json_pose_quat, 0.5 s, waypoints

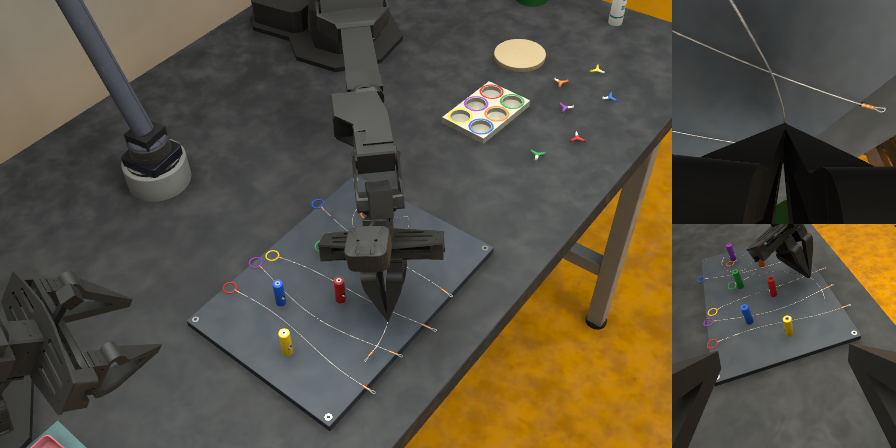R 306 -329 193, 30 76 -58, 91 -40 -6, 66. L 457 -82 26, 27 -38 -88, 91 40 11, 0. Camera 759 -598 819, -40 56 -72, 85 52 -7
{"right": {"position": [0.306, -0.329, 0.193], "rotation": [0.272, -0.753, -0.473, -0.367], "gripper": 0.066}, "left": {"position": [0.457, -0.082, 0.026], "rotation": [0.226, 0.543, 0.804, -0.085], "gripper": 0.000}}

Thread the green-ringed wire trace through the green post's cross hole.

{"right": {"position": [0.307, -0.329, 0.193], "rotation": [0.271, -0.753, -0.473, -0.368]}, "left": {"position": [0.449, -0.084, 0.020], "rotation": [0.221, 0.591, 0.773, -0.069], "gripper": 0.018}}
